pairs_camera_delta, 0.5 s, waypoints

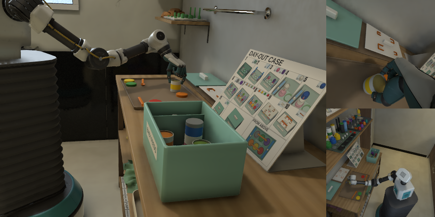R 65 -135 1407, -7 96 26, 96 13 -24, 28, tips 15 16 124, 15 75 125, 6 44 66, -10 41 58, -21 40 53. Base. Camera 1186, 4 -94 -34

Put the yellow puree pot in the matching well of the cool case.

position x=+19 y=-38 z=-57 rotation rx=+0.1 ry=-2.2 rz=-0.7 grip=-15 thumb thumb_x=+1 thumb_y=+18 thumb_z=-4 index index_x=+2 index_y=-18 index_z=-4 middle middle_x=+0 middle_y=+1 middle_z=-3 ring ring_x=-1 ring_y=+1 ring_z=-1 little little_x=+0 little_y=+1 little_z=-2 | base forward=+0 left=+0 turn_left=+0.0
